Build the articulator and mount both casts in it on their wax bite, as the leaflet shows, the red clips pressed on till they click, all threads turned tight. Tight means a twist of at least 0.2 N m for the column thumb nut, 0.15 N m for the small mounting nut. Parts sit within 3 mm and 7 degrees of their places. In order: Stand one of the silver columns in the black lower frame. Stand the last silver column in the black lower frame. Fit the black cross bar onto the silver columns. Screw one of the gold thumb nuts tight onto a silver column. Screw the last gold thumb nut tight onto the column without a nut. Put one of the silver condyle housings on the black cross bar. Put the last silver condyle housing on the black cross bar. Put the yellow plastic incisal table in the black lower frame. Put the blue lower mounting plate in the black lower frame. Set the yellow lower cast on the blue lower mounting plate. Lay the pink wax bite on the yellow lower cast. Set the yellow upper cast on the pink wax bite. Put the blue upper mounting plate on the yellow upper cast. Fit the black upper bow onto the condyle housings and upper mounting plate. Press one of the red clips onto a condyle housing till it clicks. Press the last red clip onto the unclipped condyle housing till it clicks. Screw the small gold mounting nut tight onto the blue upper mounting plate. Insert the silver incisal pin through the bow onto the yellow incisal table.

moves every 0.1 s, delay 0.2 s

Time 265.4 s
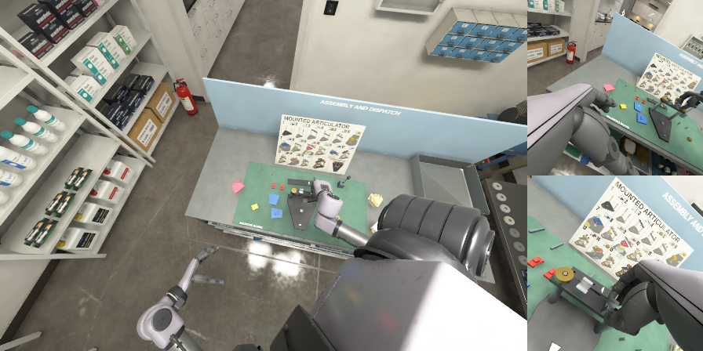C566 R565702315502600501516499599019t515530624i522565625m505564625r488543556l472540551e616631234 L463678239582555516532479408096t515512623i526395624m505394625r484394622l460398603e493650157 E452566

R500500500t500499500i500501500m500501500
Rt500497500i500503500m500503500
Rt500493500i501506500m500506500r500499503l500499502
Rt500494500m500505500r500499505l500498505
Rr500499505l501498506
Rt500499500i500500501r500499505l500499505
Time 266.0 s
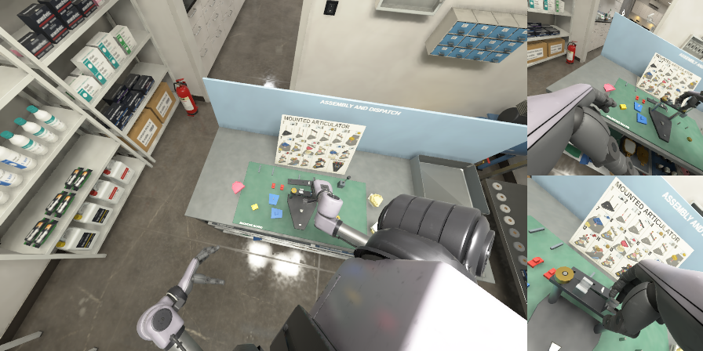C566 R565702315502600501516499599031t515524625i523570625m505570626r488542557l472539552e616631234 L463678239582555516532479408096t515512623i526395624m505394625r484394622l460398603e493650157 E452566

Rr500499505l500500504
Ri500499500r500499504
Rr500499503
hold
hold
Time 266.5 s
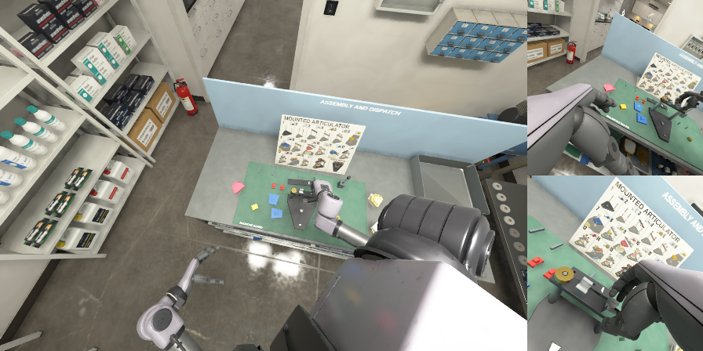C566 R565702315502600501516499599035t515522625i523571625m505572626r489541565l473538559e616631234 L463678239582555516532479408096t515512623i526395624m505394625r484394622l460398603e493650157 E452566

R499495500500499500500t500499500i500502500m500501500
R497489500500497500500t500495500i500505500m500505500
R489485499500493500500t500492500i501508500m500508500
R478484497500488500500t501490500i501509500m500509500
R463487495500481500500
R454492494500475500500
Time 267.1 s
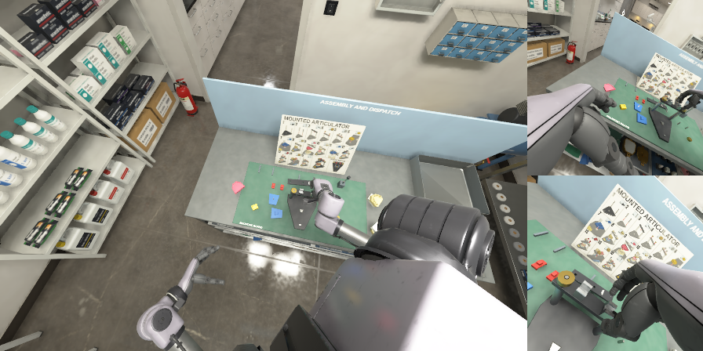C566 R564699315502600501513499599040t514520625i523574625m505574626r489540566l473538559e616631234 L463678239582555516532479408096t515512623i526395624m505394625r484394622l460398603e493650157 E452566

R448496493499469501500t500499500
R446498493499465501500
R446499494500462501500
R445500493500459501500
R446500493499458501500
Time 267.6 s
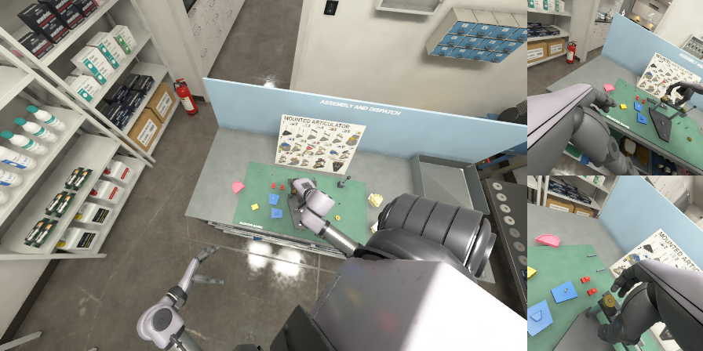C566 R540694312501600501465500594056t515511625i524582625m505582626r489540566l473538559e601638227 L463678239582555516532479408096t515512623i526395624m505394625r484394622l460398603e493650157 E452566

R446501493499457500500
R447505493499457500500
R449511493498458501500
R454523494498459501500
R462535496499461500500
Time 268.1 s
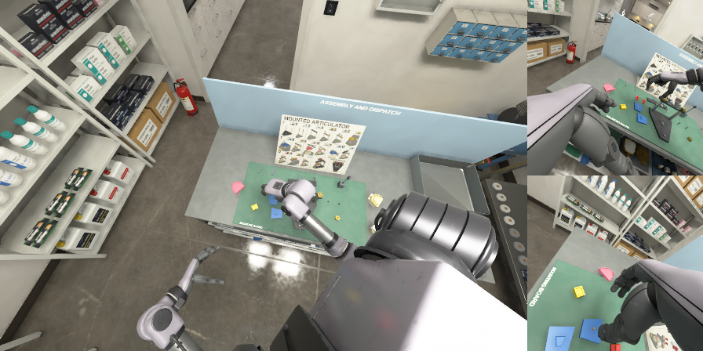C566 R512695309501600502410500545056t515511625i524582625m505582626r489540566l473538559e584647236 L463678239582555516532479408096t515512623i526395624m505394625r484394622l460398603e494650157 E452566

R474544496499465500500
R483547498499469500500
R490545499499475500500
R495539499499481500500
R499529499499488500500
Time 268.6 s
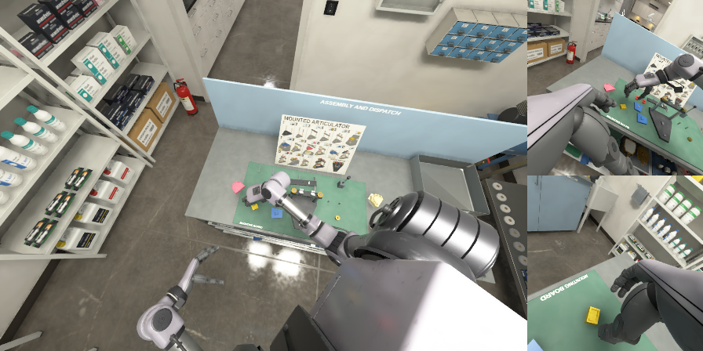C566 R494712306500600501402500480056t515511625i524582625m505582626r489540566l473538559e568652253 L463678239582555516532479408096t515512623i526395624m505394625r484394622l460398603e494650157 E452566

R500521500500493500500
R500513500
R500507500
R501503500500500500500
hold
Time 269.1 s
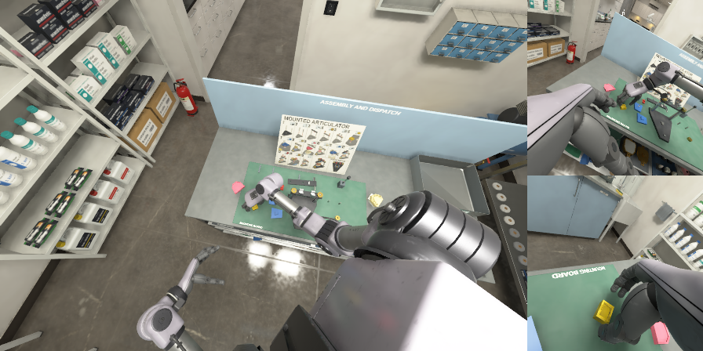C566 R493727306500600500408500460056t515511625i524582625m505582626r489540566l473538559e561651260 L463678239582555516532479408096t515512623i526395624m505394625r484394622l460398603e493650157 E452566

hold
hold
R500505500
R500511500
R500512499
R500509500
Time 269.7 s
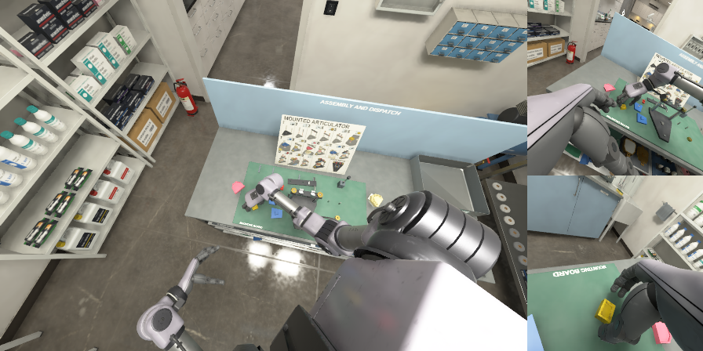C566 R493728306500600500408500460056t515511625i524582625m505582626r489540566l473538559e561651261 L463678239582555516532479408096t515512623i526395624m505394625r484394622l460398603e493650157 E452566

R500507500
R500506500
R500505500
hold
Rm500501500
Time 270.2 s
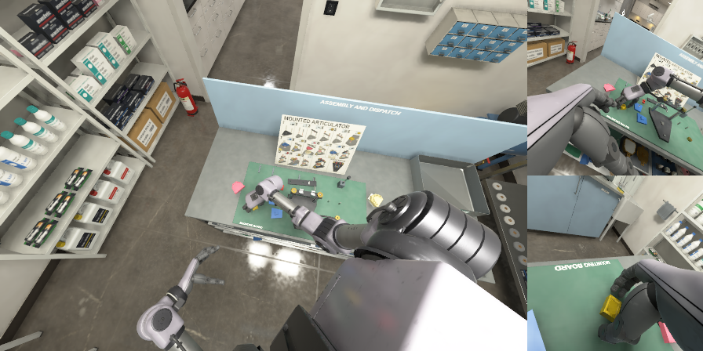C566 R493733306500600500408500460056t515511625i524582625m505582626r489540566l473538559e560651262 L463678239582555516532479408096t515512623i526395624m505394625r484394622l460398603e493650157 E452566

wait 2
R500500500t499504500i500497500m500497500
R500499500t499507500i499493500m500493500
Rt500510500i499490500m500489500
Rt500511500i499489500m500488500
Rt500511500i499489500m500489500
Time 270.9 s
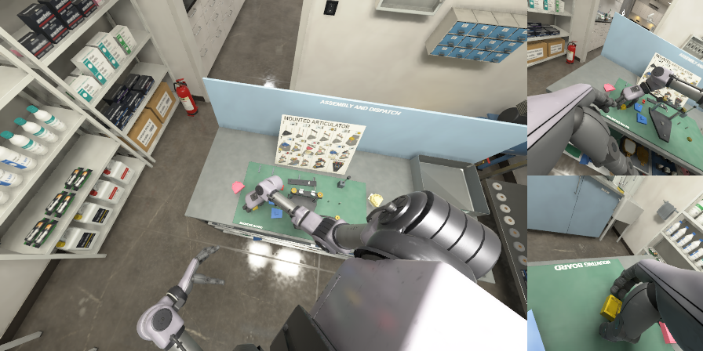C566 R493733306500600500408500460050t515514625i523579625m505579625r489540566l473538559e559651262 L463678239582555516532479408096t515512623i526395624m505394625r484394622l460398603e493650157 E452566

Rt500509500i500495500m500495500
Rt500499500m500501500
Rt501512496i500494498m500494497r500500499l500500499
Rt503525491i499488496m500487495r500500497l500500497
Rt504535486i499483494m500483493
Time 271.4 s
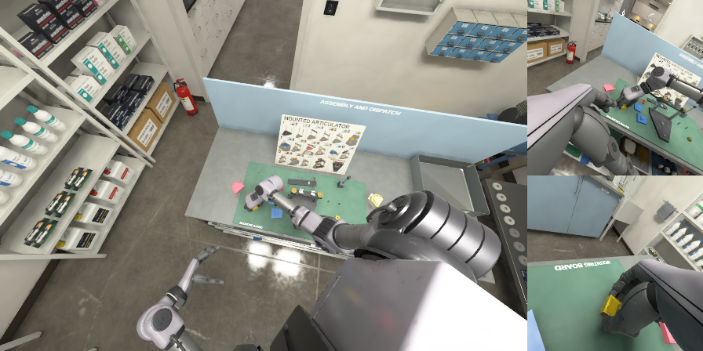C566 R493733306500600500408500460030t515524625i522568626m505569626r489540566l473538559e560651262 L463678239582555516532479408096t515512623i526395624m505394625r484394622l460398603e493650157 E452566

Rr500500497
Ri499482494m500483493r500500497l500500498
Rl500500498
Rr500500497l500500498
Rr500501497l500501498
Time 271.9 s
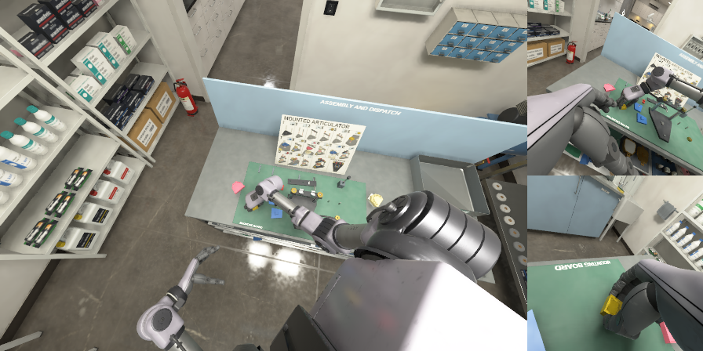C566 R493733306500600500408500460026t515526624i522567625m505567625r489540561l473538556e560651262 L463678239582555516532479408096t515512623i526395624m505394625r484394622l460398603e493650157 E452566

hold
R500499500t504531488i499483495m500484494r500501497l500501498
R501495499
R504490498500501500500
R513486495500503500500t503530489i499484495r500501499l500501498
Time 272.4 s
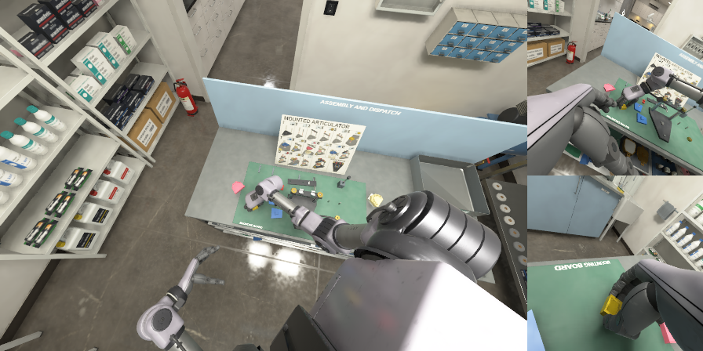C566 R493733306500600500408500460026t515526624i522567625m505567625r488541557l472539553e560651262 L463678239582555516532479408096t515512623i526395624m505394625r484394622l460398603e493650157 E452566

R524485491500505500500t503529489
R537487485500509500500t503529490m500485494r500501499
R546489481500512500500t503528490
R551491479499515500500
R551492479499517500500
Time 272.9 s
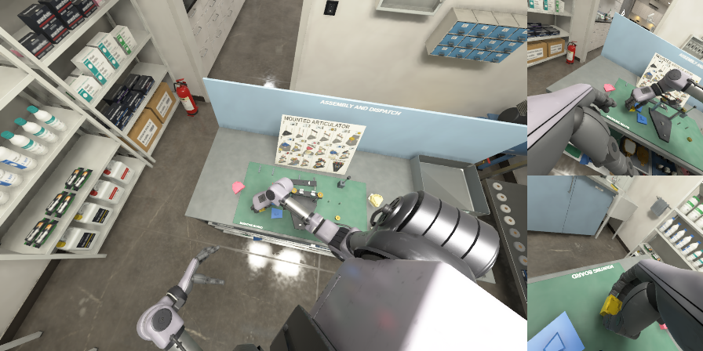C566 R505726301500600500405500470026t515526624i522567625m505567625r488542556l472540551e572651255 L463678239582555516532479408096t515512623i526395624m505394625r484394622l460398603e493650157 E452566

R553493478500518500500
R553495478500517500500
R553496479500516500500
R551498480500515500500
R546501481500513500500
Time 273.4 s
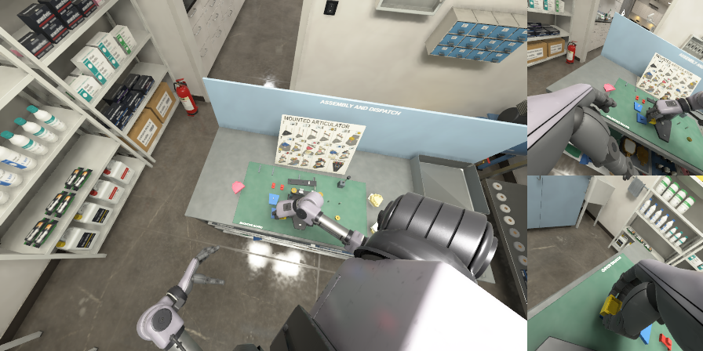C566 R531722290500600500400500499026t514526624i522567625m505567625r488543555l472540551e601642240 L463678239582555516532479408096t515512623i526395624m505394625r484394622l460398603e493650157 E452566

R539504483500510500500
R526507489500506500500
R516510494500503500500
R507510498
R502506500
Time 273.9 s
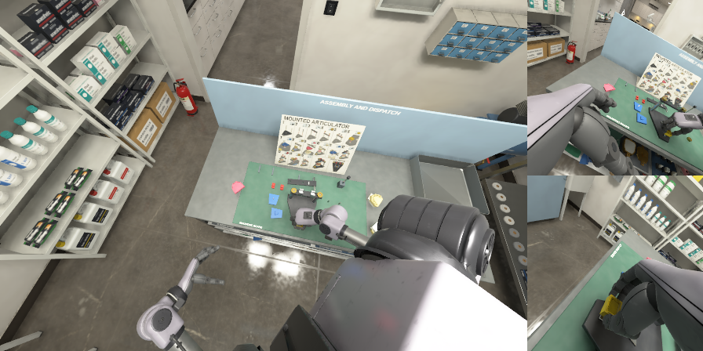C566 R551723282500600499401500517026t514526624i522567625m505567625r488543555l472540551e619628232 L463678239582555516532479408096t515512623i526395624m505394625r484394622l460398603e493650157 E452566

R500503500
hold
hold
R500503500501499501500
R500505501
R500505501500499501500
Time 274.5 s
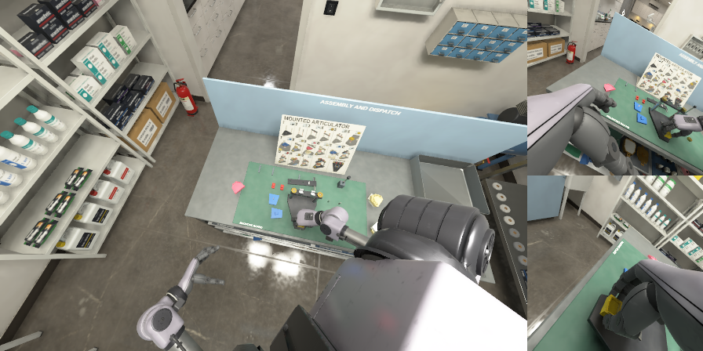C566 R552726282500600499401500517026t514526624i522567625m505567625r488543555l472540551e619628232 L463678239582555516532479408096t515512623i526395624m505394625r484394622l460398603e493650157 E452566

R500504500
R500504500
R499503500
R500503500
R500503500
